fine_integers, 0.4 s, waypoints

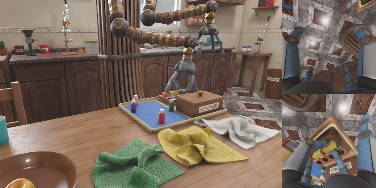R 560 -115 54, -4 -16 -99, 97 -25 0, 26, tips 0 -22 178, 129 0 171, 0 23 178, -115 0 177. L 539 222 259, 0 0 -100, 0 -100 0, 195, tips 0 110 179, 110 0 179, 0 -110 179, -110 0 179. Base. Camera 1151 -1104 389, -65 70 -30, 73 68 0
56006,-11485,5372,23997,18603,-1920,2610,0,-2230,17776,12888,2,17120,-10,2340,17779,-11544,3,17696,53917,22187,25900,-31395,0,28,19540,0,10969,17886,10982,-1,17879,-1,-10981,17880,-10984,-1,17878,0,0,0

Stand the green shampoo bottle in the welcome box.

55934,-11492,7015,23992,18599,-1915,2931,0,-2512,17875,13688,2,16520,-10,2357,17825,-13144,3,16796,53975,22095,25942,-31399,6,5,19540,0,10969,17886,10982,-1,17879,-1,-10981,17880,-10984,-1,17878,-2,0,0
